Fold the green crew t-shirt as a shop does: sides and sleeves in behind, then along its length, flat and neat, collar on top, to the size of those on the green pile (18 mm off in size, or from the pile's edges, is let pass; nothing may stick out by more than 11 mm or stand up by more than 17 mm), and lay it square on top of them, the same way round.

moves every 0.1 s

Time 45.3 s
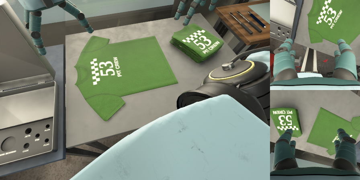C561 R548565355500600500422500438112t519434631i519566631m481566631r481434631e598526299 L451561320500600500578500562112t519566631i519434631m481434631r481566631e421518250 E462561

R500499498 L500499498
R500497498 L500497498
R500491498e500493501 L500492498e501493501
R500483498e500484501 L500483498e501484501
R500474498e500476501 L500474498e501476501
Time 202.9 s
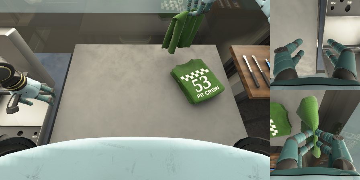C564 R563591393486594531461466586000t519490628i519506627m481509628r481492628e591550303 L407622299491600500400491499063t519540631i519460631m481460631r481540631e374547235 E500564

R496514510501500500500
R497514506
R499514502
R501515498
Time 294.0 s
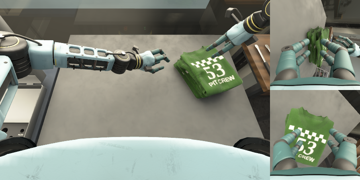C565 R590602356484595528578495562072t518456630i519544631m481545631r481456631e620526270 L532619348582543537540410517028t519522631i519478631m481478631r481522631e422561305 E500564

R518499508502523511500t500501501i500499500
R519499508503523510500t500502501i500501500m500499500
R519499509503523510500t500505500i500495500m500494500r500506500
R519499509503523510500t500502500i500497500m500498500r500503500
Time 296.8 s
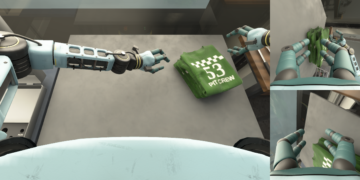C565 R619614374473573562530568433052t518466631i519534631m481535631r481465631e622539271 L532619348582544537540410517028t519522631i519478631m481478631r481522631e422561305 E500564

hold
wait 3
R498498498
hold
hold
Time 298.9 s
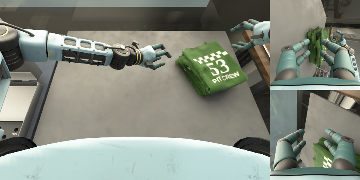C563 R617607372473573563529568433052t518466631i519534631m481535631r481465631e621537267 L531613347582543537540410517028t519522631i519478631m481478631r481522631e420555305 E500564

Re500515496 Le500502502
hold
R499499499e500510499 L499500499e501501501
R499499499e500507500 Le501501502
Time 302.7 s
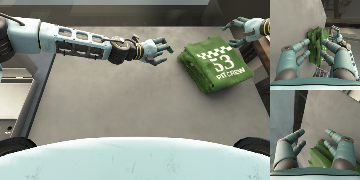C564 R610611378466574558538567436052t518466631i519534631m481535631r481465631e615538277 L530607348583543536540410517028t519522631i519478631m481478631r481522631e419549309 E500564

R495498498
R495499498
R495499497
R495499497
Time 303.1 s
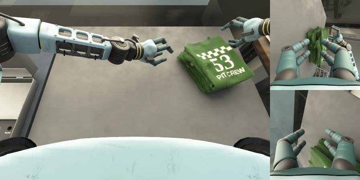C564 R609611378466574558538567436052t518466631i519534631m481535631r481465631e615538277 L530607348583543536540410517028t519522631i519478631m481478631r481522631e419549309 E500564

R495499497
R494499497
R494498497
R494498497
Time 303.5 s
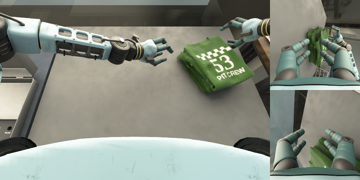C564 R608611378466574558538567436052t518466631i519534631m481534631r481465631e616537276 L530607348583543536540410517028t519522631i519478631m481478631r481522631e419549309 E500564

R495498497
R495499497
R495499497
R494499497
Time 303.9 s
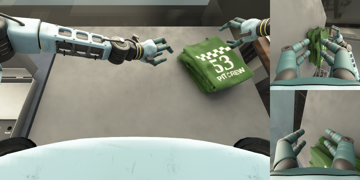C564 R606611377466574558538567436052t518466631i519534631m481534631r481465631e616537276 L530607348583543536540410517028t519522631i519478631m481478631r481522631e419549309 E500564

R494499497
R494499497
R494499497m500499500
R494498497e501502499
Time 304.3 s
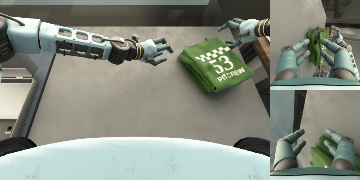C564 R605611377466574558538567436052t518466631i519534631m481534631r481465631e616536276 L530607348583543536540410517028t519522631i519478631m481478631r481522631e419549309 E500564

R494498497e501502499
R495498497e501502499
hold
Rm500501500
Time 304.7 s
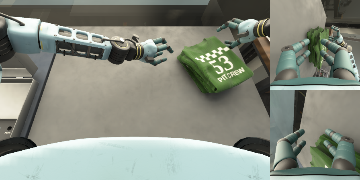C564 R603611376466574558538567436052t518466631i519534631m481534631r481465631e616536275 L530607348583543536540410517028t519522631i519478631m481478631r481522631e419549309 E500564

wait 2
Rm500501501
R503497500
R508496501
R511495503
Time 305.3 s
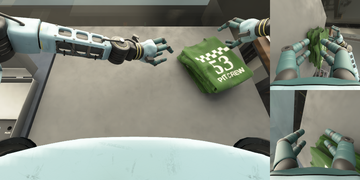C564 R605610377466574558538567436052t518466631i519534631m481535632r481465631e616537275 L530607348583543536540410517028t519522631i519478631m481478631r481522631e419549309 E500564

R511494503m500499499
R509494502
R507493500500500500500
R505492496500501501500
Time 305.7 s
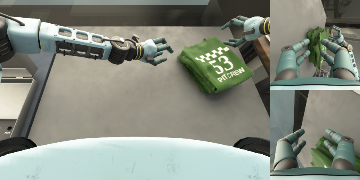C564 R608608377466574558538567436052t518466631i519534631m481534631r481465631e616537275 L530607348583543536540410517028t519522631i519478631m481478631r481522631e419549309 E500564

R504490492
R505489487501502501500
R507489482
R508488478
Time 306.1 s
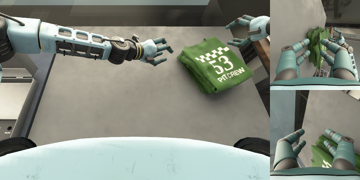C564 R610605373467573559536568436052t518466631i519534631m481534631r481465631e618536271 L531607348583543536540410517028t519522631i519478631m481478631r481522631e419549309 E500564

R510487474501501500500
R511487471502502501500
R511487468
R511489467
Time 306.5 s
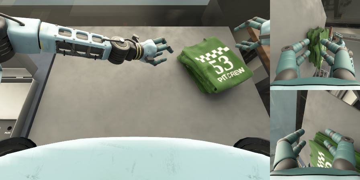C564 R615601365467572561534569437052t518466631i519534631m481534631r481465631e623538260 L530607348583543536540410517028t519522631i519478631m481478631r481522631e419549309 E500564

R510490467501501501500
R508493468e505575457
R506496470501501501500e498580464
R506498469501502501500
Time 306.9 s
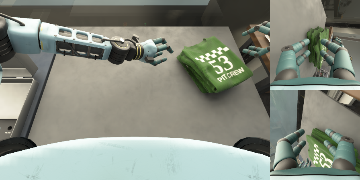C564 R617599355467571562533571437052t518466631i519534631m481534631r481465631e625557246 L530607349583543536540410517028t519522631i519478631m481478631r481522631e419550309 E500564

R508499467502503501500
R506499463
R504499460502502501500
R500500457502502501500
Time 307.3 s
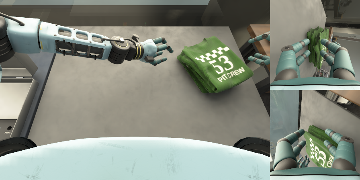C564 R619599344468569565530573438052t518466631i519534631m481534631r481465631e621573236 L530606349583543536540410517028t519522631i519478631m481478631r481522631e419549309 E500564

R497500455502502501500
R494500455502502501500
R491500456501502501500
R489499459501502501500e478516465
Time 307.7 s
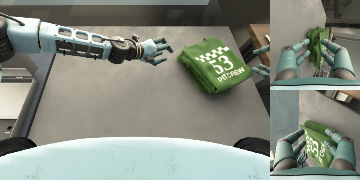C564 R617599330469566568528575440052t518466631i519534631m481534631r481465631e614583224 L530606349583543536540410517028t519522631i519478631m481478631r481522631e419549309 E500564

R487500462501502501500e478512466
R486500467502502501500
R485500472502502501500
R484500477
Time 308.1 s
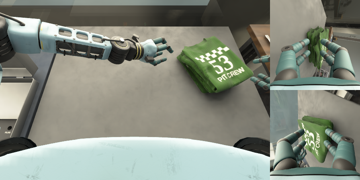C564 R612599320470564570526576441052t518466631i519534631m481534631r481465631e606587214 L530607349583543536540410517028t519522631i519478631m481478631r481522631e419549309 E500564

R482501481
R481503484
R480505485
R480507486
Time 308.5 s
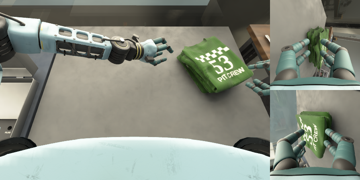C564 R606600315470564571525577441052t518466631i519534631m481534631r481465631e601589208 L531607349583543536540410517028t519522631i519478631m481478631r481522631e419549309 E500564

R480508487
R481509488
R483509489
R486509491
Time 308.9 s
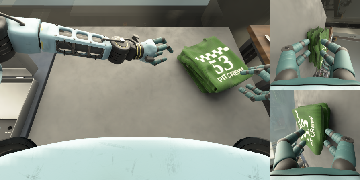C564 R601603312470564570525577441052t518466631i519534631m481534631r481465631e596590204 L531607349583543536540410517028t519522631i519478631m481478631r481522631e419549309 E500564

R489508493
R492508496
R494507498
R496507500
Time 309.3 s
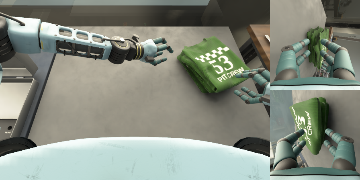C564 R598606311470564570525577441052t518466631i519534631m481534631r481465631e593591202 L531607349583543536540410517028t519522631i519478631m481478631r481522631e419549309 E500564

R497506501
R497506502
R496505503
R496505504
